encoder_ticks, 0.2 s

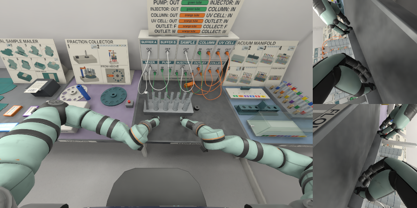R joints 25 59 -54 134 15 -65 23, 413 -171 877, 68 -29 -68, 40 92 1, 12, tips 12 27 104, 18 52 105, 3 51 105. L joints 68 38 -94 125 24 -90 63, 417 29 878, 68 26 -68, -36 93 -1, 12, tips 12 -27 105, 18 -51 105, 3 -52 105. Torso joints 269. Base. Head 0 46. Camera 123 -1 1390, 62 0 -78, 0 -100 0
2330,2717,1432,3578,2213,1304,2306,12,12,27,104,18,52,105,3,51,105,2823,2485,976,3469,2319,1023,2763,12,12,-27,105,18,-51,105,3,-52,105,269,0,0,2048,2049,2571

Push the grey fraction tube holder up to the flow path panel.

2349,2710,1426,3545,2216,1330,2288,12,12,26,104,18,51,106,3,52,105,2833,2481,969,3435,2307,1061,2744,12,12,-26,105,18,-52,105,3,-52,105,270,0,0,2048,2049,2571
